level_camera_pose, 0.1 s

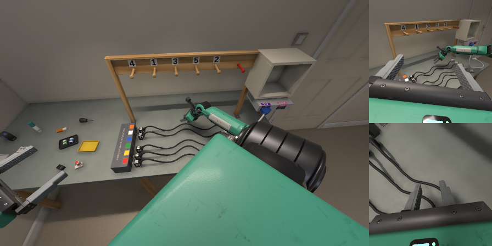R -7 704 663, -57 75 33, 49 -1 87, 38. L -353 332 155, 49 7 87, 85 16 -49, 110. Camera 802, 0 75 66, 100 0 0
R498676416443575533549499587038 L412583289549507587585516451110

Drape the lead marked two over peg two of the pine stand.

R508677418446575538557499582038
